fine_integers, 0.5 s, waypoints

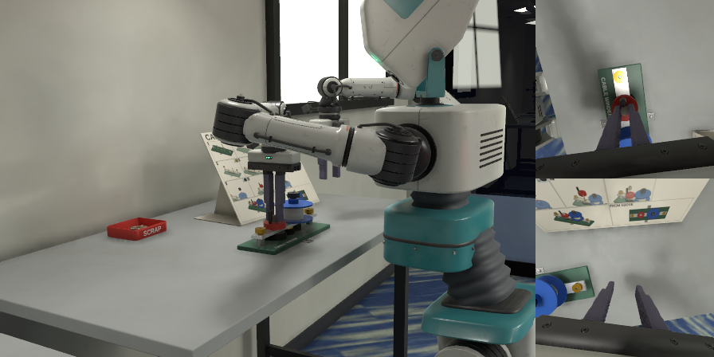R 468 -248 135, 0 0 -100, -24 -97 0, 45. L 439 80 73, 0 0 -100, 100 8 0, 16. Base. Camera -409 1271 394, 58 -80 -15, -81 -59 -2
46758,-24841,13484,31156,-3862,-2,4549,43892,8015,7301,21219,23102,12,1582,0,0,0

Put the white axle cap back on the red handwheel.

46758,-24823,16769,31150,-3854,5,8202,43893,8030,7302,21225,23094,-5,2782,-2,-1,0
